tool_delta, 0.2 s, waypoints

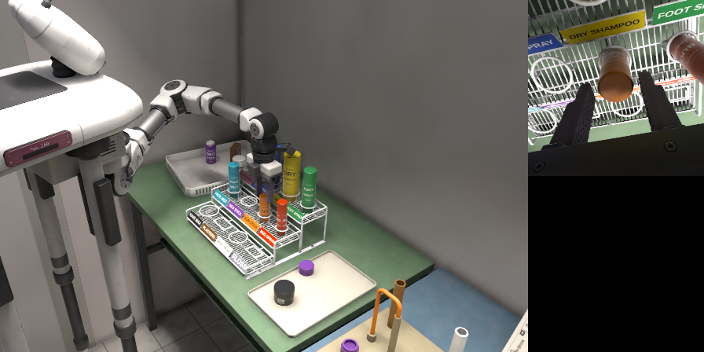R 7 804 1258, 1 100 0, 59 -1 -81, 44. Base. Camera 958, 0 51 86, 100 -1 0

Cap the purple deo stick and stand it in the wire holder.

R470509473501500500516 B500500500
